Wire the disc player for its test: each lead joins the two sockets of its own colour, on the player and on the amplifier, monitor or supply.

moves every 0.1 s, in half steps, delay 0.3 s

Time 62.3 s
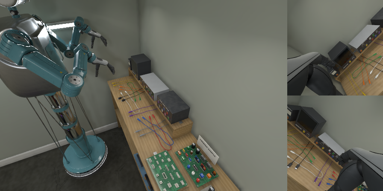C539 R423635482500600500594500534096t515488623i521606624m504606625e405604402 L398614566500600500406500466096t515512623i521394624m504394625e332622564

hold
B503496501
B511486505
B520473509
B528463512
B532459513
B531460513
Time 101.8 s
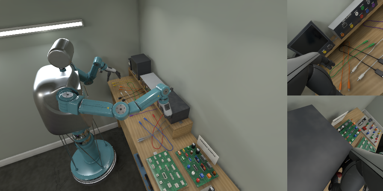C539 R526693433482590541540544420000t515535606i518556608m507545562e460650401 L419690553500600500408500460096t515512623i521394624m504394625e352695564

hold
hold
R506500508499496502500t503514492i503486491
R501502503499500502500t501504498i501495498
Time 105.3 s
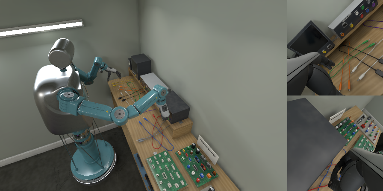C539 R522694431483589541539545420000t518540607i519551608m507543574e459652394 L419691553500600500408500460096t515512623i521394624m504394625e352696564

R454514498500500487500t500491501i498512500m500500503
R441524506500500475500t500489500i498514500m500500502
R439540520499500464500m500500502
R444554536500500456500
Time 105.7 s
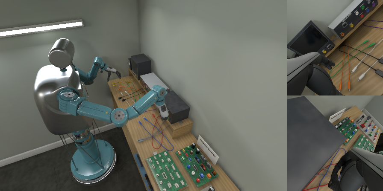C539 R520694431484590541540544419000t517539606i519552607m507543571e458654390 L419691553500600500408500460096t515512623i521394624m504394625e352696564

R457566553501500452500i500501500
R474576565502498448500
R493580573503498446500
R511578575504500449500e485558546
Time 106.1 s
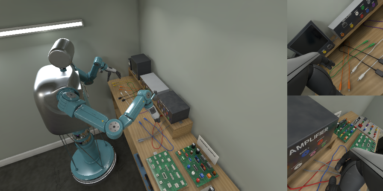C539 R509702434507591540549532419011t517529606i517566608m507543574e450663378 L419691553500600500408500460096t515512623i521394624m504394625e352696564

R525570571505500451500e488552557
R537558560504500457500e489544560
R539544548504500468500e493534554
R539530536502500480500e500518546
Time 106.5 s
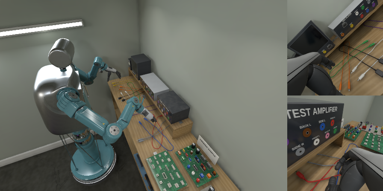C539 R508718449539582542558513420011t518528606i518566608m507543574e446675383 L419691553500600500408500460096t515512623i521394624m504394625e352696564

R531516521
R516506507
hold
hold
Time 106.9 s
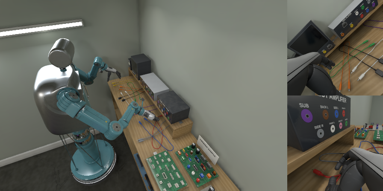C539 R516727460557569544560501420011t518528606i518566608m507543574e444683394 L419691553500600500408500460096t515512623i521394624m504394625e352696564

hold
R523504514501500496500
R544510527504500493500
R545514529
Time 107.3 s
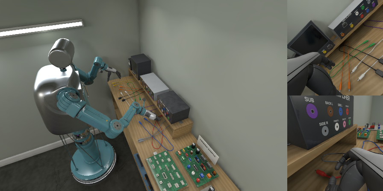C539 R518728461558569544560501420011t518528606i518566608m507543574e445683396 L419691553500600500408500460096t515512623i521394624m504394625e352696564

R533516521
R517516512
R507516504
R501514503
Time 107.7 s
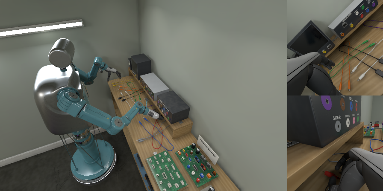C539 R526730465560566545560500420011t518528606i518566608m507543574e445683403 L419691553500600500408500460096t515512623i521394624m504394625e352696564

R502510501t500502500i500497500
R500508500t500505500i500495500
hold
Ri501495500
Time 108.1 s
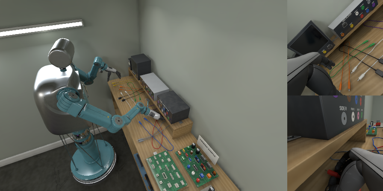C539 R527732467560566545560500420011t518528606i518566608m507543574e445684407 L419691553500600500408500460096t515512623i521394624m504394625e352696564

Rt500499500i501495500
Rt500497500i501495500
Rt500498500i499500500
Rt500505498i500496497m500500499
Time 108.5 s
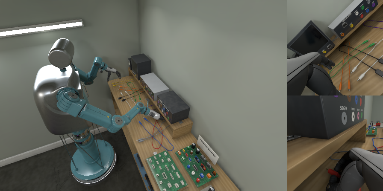C539 R527733466560566545560500420004t518533606i518560608m506543574e445684407 L419691553500600500408500460096t515512623i521394624m504394625e352696564

Rt501513495i502490494m500500497
Rt502516493i503486492
Rt502515493m500500497
Rt501516492i502487492m500500497
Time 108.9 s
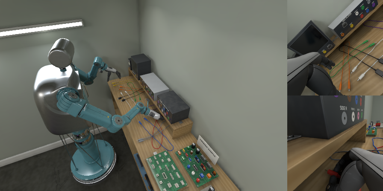C539 R527733466560566545560500420003t518532606i519557607m506543574e445684407 L419691553500600500408500460096t515512623i521394624m504394625e352696564

Ri503487492m500500497
R500508500i503486492m500500497
Rm500500497
hold
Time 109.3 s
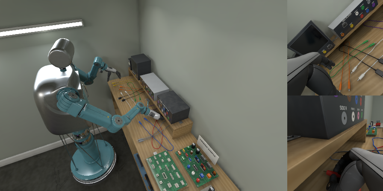C539 R527733466560566545560500420001t518534606i519556607m506545571e445684407 L419691553500600500408500460096t515512623i521394624m504394625e352696564

Rt501516491m500500497
R496500499
R492492498
R485484495500498500500i503485490m500500497
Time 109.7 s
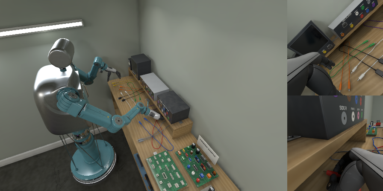C539 R527733466560566545560500420001t518534606i519556608m506545569e445684407 L419691553500600500408500460096t515512623i521394624m504394625e352696564

R477478493501496498500t501512494i503488493m500500497e502494469
R481486494t501508496i502492495
Rt500507497m500500497
hold
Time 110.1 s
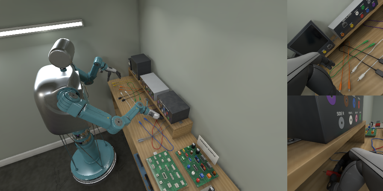C539 R525730466560566546561500421001t518535606i519556608m506545566e445684405 L419691553500600500408500460096t515512623i521394624m504394625e352696564

Ri501492496
hold
R494498498500496500500
R478496495500490500500
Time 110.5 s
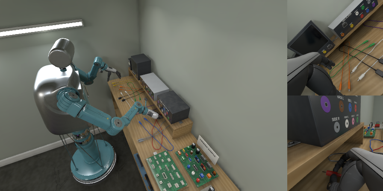C539 R523729465560566546561500421001t518535606i519556608m506545563e445683402 L419691553500600500408500460096t515512623i521394624m504394625e352695564

R462496494500482500500
R447494495500470500500
R437494498500458500500
R434494504500452500500t501508496i502491495e491476424
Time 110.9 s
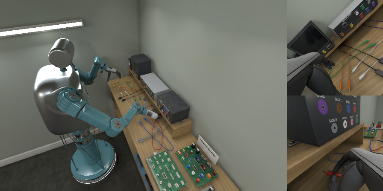C539 R520729465557566549565500424001t518535606i518556609m506545563e445683399 L419691553500600500408500460096t515512623i521394624m504394625e352695564

R434498510501450503500t501510495i502490493
R440500516501448503500t501511494i502488492
R450504519500448500500t502513493i503487491
R465508518500452500500t502514492i503486490
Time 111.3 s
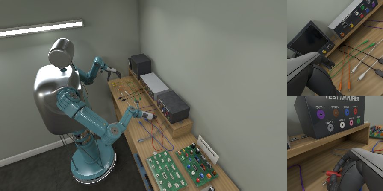C539 R507727466541566563584500446001t518535606i519556609m506545563e442681385 L419691553500600500408500460096t515512623i521394624m504394625e352695564

R477510513502460501500i500486491
R489510509502472501500
R496512507500484500500t501511495i502489493
R499518502t501507497i502492495m500500499e505500504
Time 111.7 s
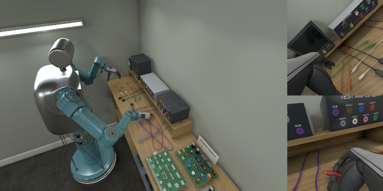C539 R496729470516566573598500479001t518535606i519556609m506545563e441676375 L419691553500600500408500460096t515512623i521394624m504394625e352695564

R499518502500498500500
R500514500
Rt500504498i500495497
Rt500501500i500499500m500500501
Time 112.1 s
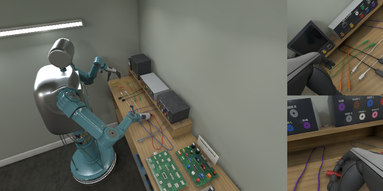C539 R495732471508566575599500489001t518535606i519556609m506545562e442675375 L419691553500600500408500460096t515512623i521394624m504394625e352696564

Rt499499500i499501500
Rt500498500i500502500
Rt500497500i500503500
Rt500497500i500503500
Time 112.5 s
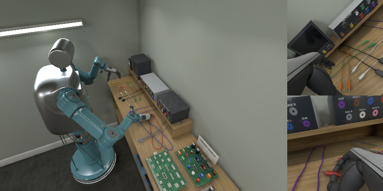C539 R495732471508565575599500489001t518534606i519556609m506545562e442676375 L419691553500600500408500460096t515512623i521394624m504394625e353696564

Rt499493501i498510500m500499504
Ri498510499m500497506
Rt499496500i498510499m500499510
Rt500498500m500500510
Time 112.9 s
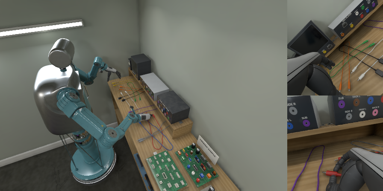C539 R495733471508566575599500489006t518531606i519559608m506545563e442676375 L419691553500600500408500460096t515512623i521394624m504394625e353696564

Rt500501500i500502500m500501509
Rt500505499i500495499m500501502
Rt501511496i502489496m500500498
Rt502515493i503484493m500500497
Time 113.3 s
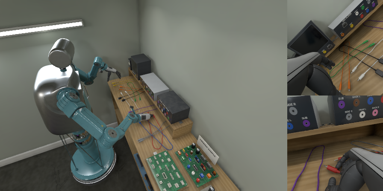C539 R495732471508566575599500489015t517526606i517569607m506543573e442676375 L419691553500600500408500460096t515512623i521394624m504394625e353696564

R500496500t501512495i502488495m500500497
R500484500t499493502i499506504m500500502
R497472501491502501500t499491503i498507505
R493472502469506505500t499489504i498508504
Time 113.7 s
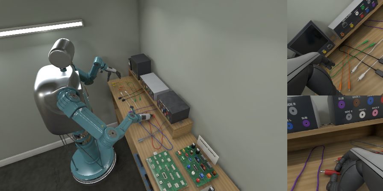C539 R495732471508566575599500489001t518536603i519560604m506543572e442676375 L419691553500600500408500460096t515512623i521394624m504394625e353696564

R486480504449508509500t500495502i500503501
R482484505440508510500t500500501i500499499
R480486504440508510500e543468569
R480484504440508510500
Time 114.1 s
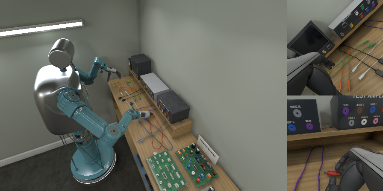C539 R494728471509576565599501486013t517527606i517567609m506543574e445672375 L419691553500600500408500460096t515512623i521394624m504394625e353696564

R486486504449506509500
R493494502471504505500
R497498501
hold
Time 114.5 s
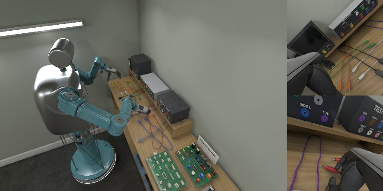C539 R490726470505596528598501480011t517528607i517566608m506543574e453665388 L419691553500600500408500460096t515512623i521394624m504394625e352695564

hold
hold
hold
R502502501
hold
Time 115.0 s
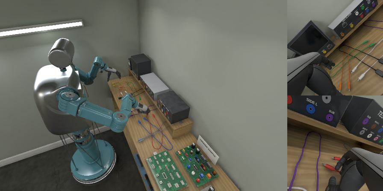C539 R489725470504598520598500479011t517528607i517566608m506543574e455664394 L419691553500600500408500460096t515512623i521394624m504394625e352695564

hold
hold
R526512504480494504500
R550522508464490507500
R544526506471492505500
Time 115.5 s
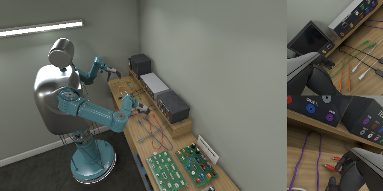C539 R489726470504598520598500479011t517528607i517566608m506543574e455664394 L419691553500600500408500460096t515512623i521394624m504394625e352695564

R519528500
R503524497
R500518500t500503499i500497500
Rt501505499i501495500
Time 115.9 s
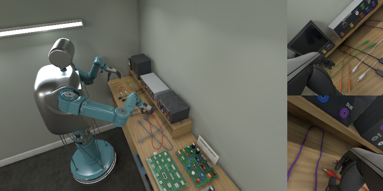C539 R496730470499600502599501484011t517528607i517566608m506543574e457664403 L420691554500600500408500460096t515512623i521394624m504394625e352695564

R500504500
Rt500503500i500495500
Ri500495500
Rt500501500
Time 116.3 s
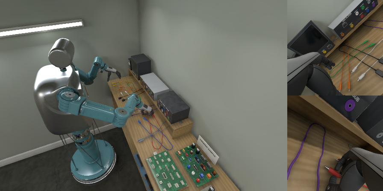C539 R497733470500600503599501484006t518531606i518563608m506543574e456665404 L419691553500600500408500460096t515512623i521394624m504394625e352695564

Rt500502500i501495500
Rt500499500i500499500
Rt501506496i502494496m500500499
Rt502514492i503487492m500500497
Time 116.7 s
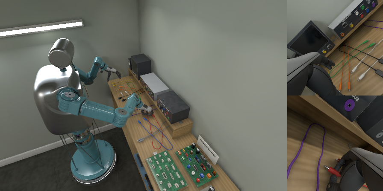C539 R497733470500600503599500484002t518533606i518558608m506543574e456665404 L419691553500600500408500460096t515512623i521394624m504394625e352695564

Rt503520488i504483488
Rt502518490i503484490m500500497
Rt502518490i504483490m500500497
Rt501514492i502488493m500500497
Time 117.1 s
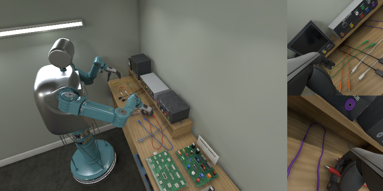C539 R497733470500600503599501484000t518536605i519555606m506543572e456666404 L419691553500600500408500460096t515512623i521394624m504394625e352695564

Rt501511494i502490495
Rm500500497
R500496500t501513493i502489494m500500497
R498482499499504502500i502488493e506486500
